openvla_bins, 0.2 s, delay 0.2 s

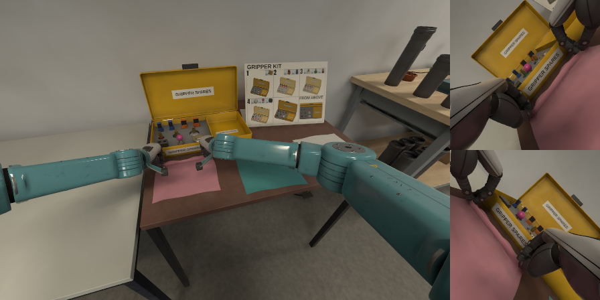R -70 23 693, -7 55 83, -44 -77 47, 0, tips 14 46 122, 23 53 124, 4 54 124. L -252 52 659, -6 55 84, 4 84 -54, 0, tips 15 -44 122, 23 -53 125, 4 -52 123. Base. Head -14 41. Camera 498, 0 -75 -66

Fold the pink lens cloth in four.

128 128 127 128 128 128 55 128 127 128 128 128 128 128 128 128 128 128 127 128 127 129 53 128 128 128 128 128 128 128 128 128 128 128 128 128 128
